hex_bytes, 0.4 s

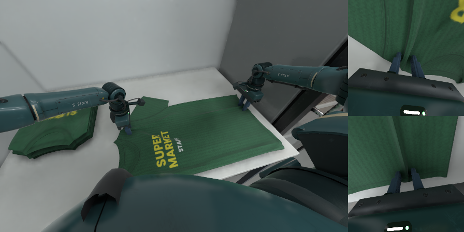R 370 487 510, -1 100 0, -26 0 97, 28. L -208 487 356, -1 100 0, 26 0 -97, 26. Base. Head -22 48. Camera 1302, 0 74 67, 100 0 0

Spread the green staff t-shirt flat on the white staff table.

80080B80080F7F3801DA580080080080A804801D99800800800800800
